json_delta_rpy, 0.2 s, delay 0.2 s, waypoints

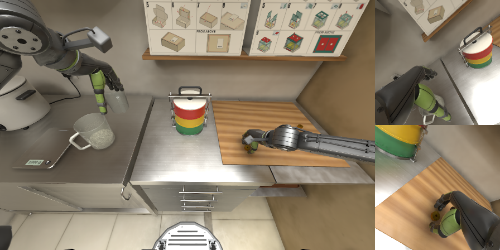R 458 -282 26, 0 0 -100, 100 3 0, 39, tips 15 21 124, 24 75 125, 6 74 125, -10 40 65, -21 38 59. L 433 231 317, 0 0 -100, -100 0 0, 96, tips 15 12 123, 21 -106 124, 4 -106 125, -13 -107 122, -28 -104 102. Base. Head 0 46. Camera 103 6 541, 70 0 -72, 0 -100 0

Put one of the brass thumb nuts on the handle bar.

{"right": {"position": {"x": -0.2, "y": -0.1, "z": -1.5}, "rotation": {"roll": -0.3, "pitch": -0.2, "yaw": 0.0}, "grip": 0.32, "thumb": {"thumb_x": -0.1, "thumb_y": 4.1, "thumb_z": 0.7}, "index": {"index_x": 0.0, "index_y": -4.7, "index_z": 0.1}, "middle": {"middle_x": 0.0, "middle_y": -4.7, "middle_z": 0.1}, "ring": {"ring_x": 0.0, "ring_y": 0.1, "ring_z": 1.0}, "little": {"little_x": 0.1, "little_y": -0.2, "little_z": 0.3}}, "left": {"position": {"x": -1.2, "y": 0.3, "z": 0.3}, "rotation": {"roll": 0.0, "pitch": -0.1, "yaw": 0.0}}, "base": {"forward": -0.2, "left": 0.9, "turn_left": 0.0}, "head": {"pan": 0.4, "tilt": -0.1}}
